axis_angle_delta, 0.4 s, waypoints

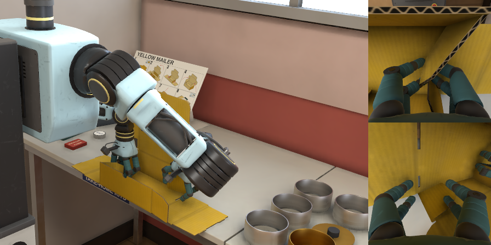R 425 -126 824, 23 46 -86, -7 89 46, 60, tips 18 -38 131, 19 38 131, -19 37 131, -19 -38 131. L 389 78 794, -1 -1 -100, 5 100 -1, 0, tips 19 0 127, 19 -15 127, -19 -6 125, -19 9 127. Base. Camera -592 -978 1520, 72 60 -35, 65 -76 6

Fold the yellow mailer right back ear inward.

right position: -3.9 -4.0 -0.3; rotation: 0.06 1.00 0.00 6.1; gripper: 6.0; thumb: 0.0 0.0 0.0; index: 0.0 0.1 0.0; middle: 0.0 0.4 0.0; ring: 0.0 0.0 0.0
left position: 0.0 -0.1 -1.1; rotation: 0.34 -0.52 0.79 0.6; thumb: 0.3 -1.4 -0.7; index: -0.1 1.1 -0.3; middle: 0.0 1.3 -0.7; ring: 0.0 -1.2 -0.5
